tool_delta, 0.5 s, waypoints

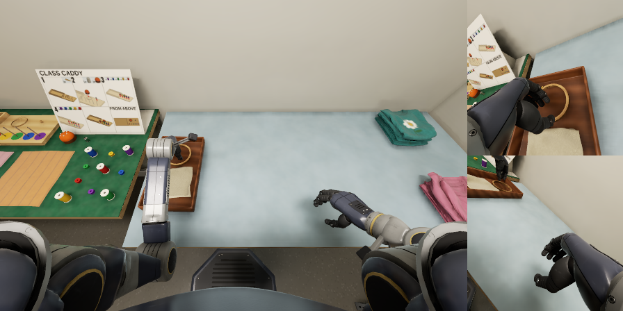R 278 538 161, -16 98 13, -35 -17 92, 41, tips 15 19 124, 21 74 125, 4 75 125, -12 75 122, -28 77 109. L -237 608 433, 7 99 8, 43 4 -90, 26, tips 16 -26 124, 21 -67 125, 4 -67 125, -12 -68 121, -28 -70 109. Base. Head 0 55. Camera 691, 0 82 57, 100 0 0

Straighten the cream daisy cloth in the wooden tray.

R500500500500500500503t500498500i500502500m500503500r500503500l501503500 L499500499500500500503t499502500i500497500m500497500r500497500l500497500 B500500500
